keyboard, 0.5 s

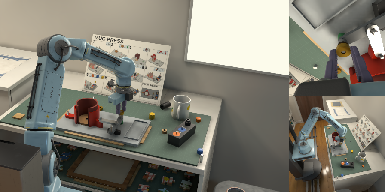R -50 810 1429, 0 100 1, -60 1 -80, 25. Base. Camera 1762, 2 46 89, 100 -5 0

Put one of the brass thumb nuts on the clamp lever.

> d3 e7 z15
